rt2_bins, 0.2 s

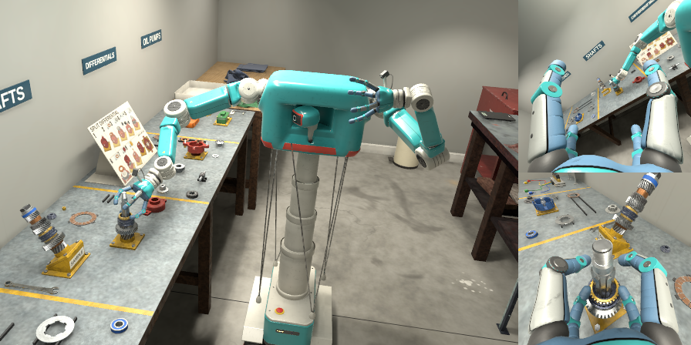R 565 -624 139, 77 -45 -45, -63 -45 -63, 58, tips 0 -34 123, 34 0 123, 0 38 123, -38 0 123. L 417 116 566, 2 -99 -14, -99 -4 12, 126, tips 0 73 123, 73 0 123, 0 -73 123, -73 0 123. Base. Camera 1845 -17 957, -90 -10 -43, -14 99 6

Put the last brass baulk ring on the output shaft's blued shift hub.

0 128 128 125 128 128 128 167 128 128 128 128 128 128 128 128 128 128 128 128 128 128 128 128 128 128 0 128 128 128 128 128 128 128 128 128 128 128 128 128 128 128
